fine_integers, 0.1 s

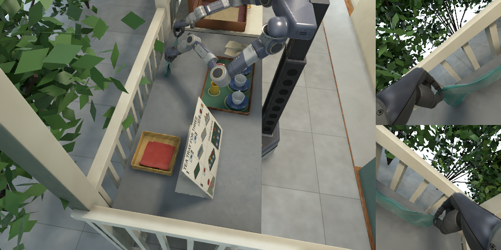R 643 -182 139, 21 0 -98, 98 -1 21, 0, tips 15 40 123, 17 54 124, 6 45 63, -10 43 56, -22 42 51. L 644 76 139, 21 0 -98, -98 1 -21, 0, tips 15 -39 124, 16 -54 125, 7 -45 63, -10 -43 56, -22 -42 51. Base. Camera 317 1334 1270, 9 -56 -82, -99 -16 0
64290,-18247,13917,21222,20972,2229,0,1489,3965,12280,1655,5360,12434,643,4493,6309,-1013,4319,5577,-2199,4207,5099,64436,7640,13896,-21032,21152,-2284,0,1505,-3938,12363,1637,-5390,12485,668,-4493,6315,-1000,-4313,5590,-2191,-4190,5077,0,0,0

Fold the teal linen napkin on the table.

62623,-18284,13675,21222,20952,2264,0,1585,4525,12097,1748,4777,12224,636,4471,6370,-1026,4347,5565,-2146,4174,5116,62744,7637,13591,-21029,21203,-2236,0,1617,-4802,12072,1739,-4589,12180,666,-4495,6307,-982,-4276,5588,-2158,-4189,5069,-13,-2,-3
